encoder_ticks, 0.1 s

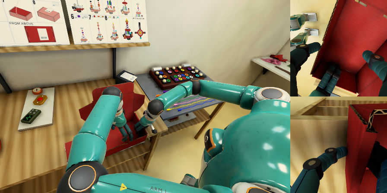R joints 82 27 -70 95 56 -93 13, 467 -2 28, 20 -8 -98, 35 94 0, 11, tips 0 7 142, 12 35 146, -12 34 146. L joints 93 57 -75 92 98 -83 -126, 498 157 120, -12 -8 -99, 99 -2 -12, 84, tips 0 50 146, 12 -38 146, -12 -63 147. Torso joints 445. Base. Camera 237 421 701, 39 -64 -66, -76 -63 15
2979,2357,1251,3132,2690,991,2199,11,0,7,142,12,35,146,-12,34,146,3108,2693,1199,3098,3161,1098,615,84,0,50,146,12,-38,146,-12,-63,147,445,0,0,2048

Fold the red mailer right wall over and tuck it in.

2982,2359,1248,3133,2693,992,2202,13,0,6,142,12,34,146,-12,35,146,3118,2680,1200,3086,3168,1124,789,75,0,43,146,12,-34,146,-12,-62,147,444,0,0,2048
